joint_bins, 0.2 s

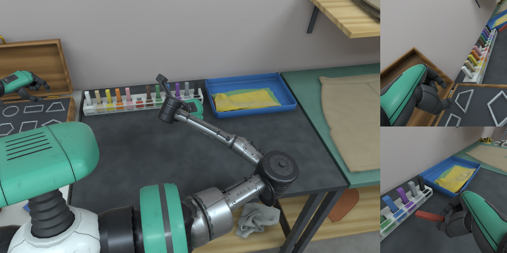R joints 94 74 -66 126 43 -95 129, 584 -330 864, 52 15 -84, 28 -96 0, 2, tips 16 35 125, 16 61 125, 7 44 68, -10 41 60, -21 40 55. L joints 130 55 -106 88 133 -30 -36, 695 143 926, 31 -36 -88, -58 67 -47, 12, tips 15 -28 125, 16 -67 126, 6 -43 74, -10 -40 66, -22 -39 59. Torso joints 92. Base. Camera -183 -200 1593, 69 -13 -72, -18 -98 1

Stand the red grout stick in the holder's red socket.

129 128 128 129 125 131 117 0 128 128 128 128 128 128 128 128 128 128 128 128 128 128 128 128 128 128 128 128 128 128 32 128 128 128 128 128 128 128 128 128 128 128 128 128 128 128 128 128 128 128
